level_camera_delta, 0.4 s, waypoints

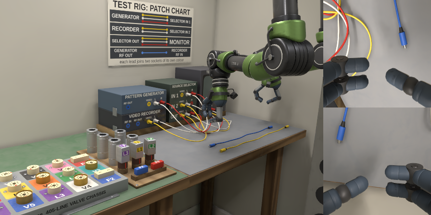R 520 294 1510, -16 97 19, -90 -22 37, 19, tips 0 -19 130, 12 17 130, -12 17 131. L 195 302 1172, -20 92 34, 29 38 -88, 19, tips 0 19 130, 12 -17 130, -12 -17 130. Base. Camera 413, 1 21 98, 100 -3 0

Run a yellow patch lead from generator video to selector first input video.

R607575462484550487499t500500500i500500500m500501500 L555564445479451479501t500500500i500500501m500500500 B500500500
